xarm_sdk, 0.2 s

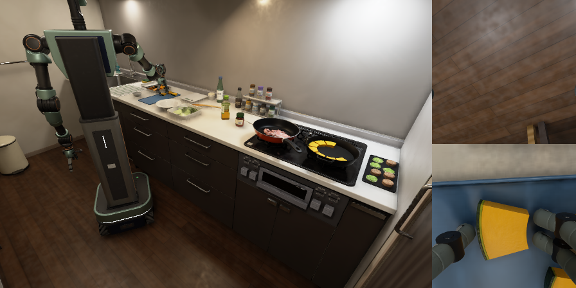R 561 -470 871, 0 0 -100, 52 -85 0, 52, tips 0 -35 145, 12 34 147, -12 34 147. L 140 316 504, 10 9 -99, -99 4 -9, 126, tips 0 75 145, 12 -74 147, -12 -74 147. Base. Camera -1473 -254 1487, 80 -31 -51, -34 -94 2
right.set_servo_cartesian([561.4, -470.2, 870.8, 179.9, 0.1, 31.4])
right.set_gripper_position(352)
right.move_thumb(0.0, -35.1, 145.2)
right.move_index(11.5, 34.3, 146.7)
right.move_middle(-11.5, 34.1, 146.6)
left.set_servo_cartesian([139.5, 315.7, 503.8, -174.6, 5.6, -91.5])
left.set_gripper_position(850)
left.move_thumb(0.0, 75.1, 145.5)
left.move_index(11.5, -74.1, 146.5)
left.move_middle(-11.5, -74.1, 146.5)
base.move(0.0, 0.0, 0.0)

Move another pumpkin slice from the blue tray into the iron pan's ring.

right.set_servo_cartesian([561.4, -470.2, 870.7, 179.9, -0.1, 31.4])
right.set_gripper_position(325)
right.move_thumb(0.0, -32.1, 145.2)
right.move_index(11.5, 31.3, 146.7)
right.move_middle(-11.5, 30.6, 146.6)
left.set_servo_cartesian([139.6, 315.5, 503.9, -174.6, 5.5, -91.5])
base.move(-0.2, -0.2, 0.0)
